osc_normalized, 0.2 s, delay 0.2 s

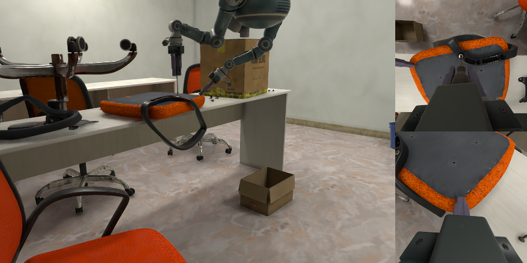R 305 131 832, 46 53 -71, 76 -65 0, 0. L 244 353 963, 0 0 -100, -18 98 0, 30. Camera -1031 1351 1075, 72 -64 -25, -67 -74 -1

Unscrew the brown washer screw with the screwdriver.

[0.000, 0.000, 0.000, 0.000, 0.000, 0.000, 1.00, -0.004, -0.008, 0.003, 0.005, 0.001, -0.703, 0.99]
